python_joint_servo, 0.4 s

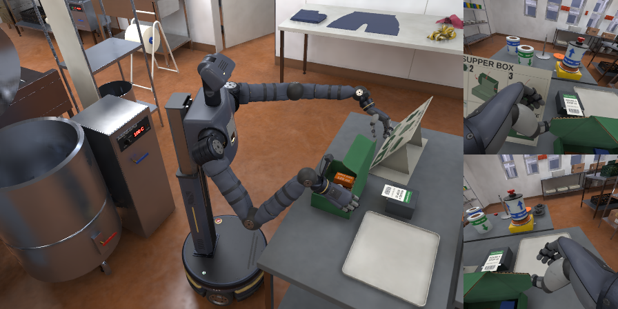R joints 33 20 1 110 21 -87 63, 634 -265 1053, 44 55 -72, 76 -65 -3, 32, tips 15 23 124, 21 70 126, 4 70 125, -12 71 122, -27 73 109. L joints 82 22 -69 33 108 -52 12, 790 151 1054, -3 -70 -71, -100 2 3, 32, tips 15 -23 125, 21 -71 125, 4 -71 125, -13 -71 122, -27 -73 109. Torso joints 706. Base. Camera 445 -1296 2104, -19 75 -63, 98 19 -8
right.servo_j([0.572, 0.344, 0.013, 1.911, 0.372, -1.523, 1.107])
right.gripper.move(0.032)
right.move_thumb(0.015, 0.023, 0.124)
right.move_index(0.021, 0.070, 0.126)
right.move_middle(0.004, 0.070, 0.125)
right.move_ring(-0.012, 0.071, 0.122)
right.move_little(-0.027, 0.073, 0.109)
left.servo_j([1.438, 0.380, -1.202, 0.572, 1.881, -0.901, 0.213])
left.gripper.move(0.032)
left.move_thumb(0.015, -0.023, 0.125)
left.move_index(0.021, -0.071, 0.125)
left.move_middle(0.004, -0.071, 0.125)
left.move_ring(-0.013, -0.071, 0.122)
left.move_little(-0.027, -0.073, 0.109)
torso.move(0.706)
base.move(0.000, 0.000, 0.000)

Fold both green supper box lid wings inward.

right.servo_j([0.537, 0.320, -0.012, 1.954, 0.320, -1.494, 1.131])
right.gripper.move(0.023)
right.move_thumb(0.015, 0.028, 0.124)
right.move_index(0.021, 0.065, 0.126)
right.move_middle(0.004, 0.065, 0.125)
right.move_ring(-0.012, 0.066, 0.122)
right.move_little(-0.027, 0.069, 0.109)
left.servo_j([1.407, 0.444, -1.235, 0.726, 1.868, -0.827, 0.289])
left.gripper.move(0.024)
left.move_thumb(0.015, -0.028, 0.125)
left.move_index(0.021, -0.066, 0.125)
left.move_middle(0.004, -0.067, 0.125)
left.move_ring(-0.013, -0.066, 0.122)
left.move_little(-0.027, -0.068, 0.109)
